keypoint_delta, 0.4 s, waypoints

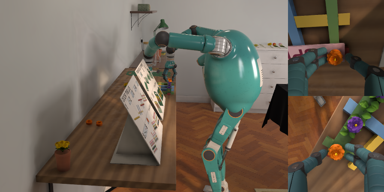R 205 538 2427, 0 100 1, -86 0 -51, 37, tips 0 -28 145, 12 27 147, -12 27 146. L 31 538 2168, -1 100 0, -20 0 -98, 38, tips 0 28 146, 12 -27 147, -12 -27 147. Base. Camera 582, 0 27 96, 100 -1 0

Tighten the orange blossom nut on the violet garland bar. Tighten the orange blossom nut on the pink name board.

R500502498490500493510500507t500507500i500492500m500492500 L498500502503500515497500485t500492500i500509500m500509500 B500500500
